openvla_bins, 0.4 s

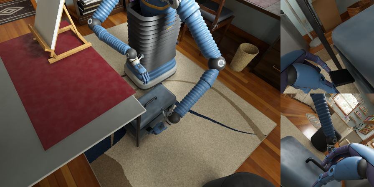R 33 -105 1305, 16 76 63, 58 45 -68, 43, tips 15 12 144, 23 71 142, 6 71 142, -10 72 137. L 101 295 1282, -28 41 87, 74 -49 47, 32, tips 10 -11 144, 16 -76 143, 6 -38 66, -9 -36 58. Camera 1462, 3 -58 -81

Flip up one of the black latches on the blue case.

132 139 124 130 126 127 95 128 128 128 128 128 128 128 128 128 128 128 128 174 95 115 147 113 138 78 130 131 127 128 124 128 128 129 132 128 129 131
